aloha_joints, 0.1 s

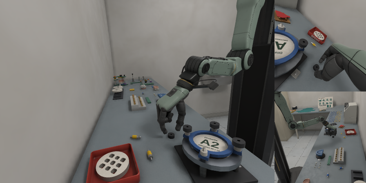R joints -3 4 93 -12 -62 20, 612 8 37, 0 0 -100, 97 -26 0, 20, tips 19 29 149, 20 83 150, 8 52 89, -13 48 80. Torso joints 749. Camera 929 355 317, -44 -86 -25, -88 48 -8
[-0.049, 0.070, 1.631, -0.207, -1.087, 0.352, 0.18, 0.019, 0.029, 0.149, 0.020, 0.083, 0.150, 0.008, 0.052, 0.089, -0.013, 0.048, 0.080, 0.749]

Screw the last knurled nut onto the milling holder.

[-0.050, 0.071, 1.623, -0.207, -1.081, 0.354, 0.18, 0.019, 0.028, 0.149, 0.019, 0.084, 0.150, 0.007, 0.053, 0.089, -0.013, 0.048, 0.080, 0.749]
